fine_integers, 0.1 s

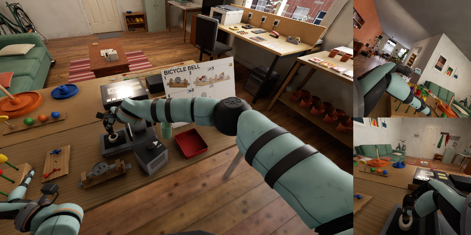R 556 223 153, -10 60 -79, 99 17 0, 20, tips 14 23 104, 16 56 105, 1 55 105. L 329 410 210, 86 51 -9, 47 -83 -29, 81, tips 13 10 103, 18 -89 104, 3 -89 105. Base. Head -6 38. Camera 154 -8 591, 68 -8 -72, -10 -99 2
55648,22345,15333,-16636,-19749,-5674,1963,1364,2323,10404,1608,5641,10530,119,5451,10501,32896,41039,20957,-19661,-2397,-16623,8060,1267,1025,10333,1784,-8896,10429,341,-8945,10527,0,0,0,-1043,6634

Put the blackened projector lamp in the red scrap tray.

55653,22297,15530,-16627,-19742,-5657,493,1802,6003,8420,1686,2849,9253,419,4051,9901,32875,41060,20936,-19656,-2394,-16624,8060,1267,1024,10334,1784,-8896,10429,341,-8945,10527,-2,-6,1,-1039,6634
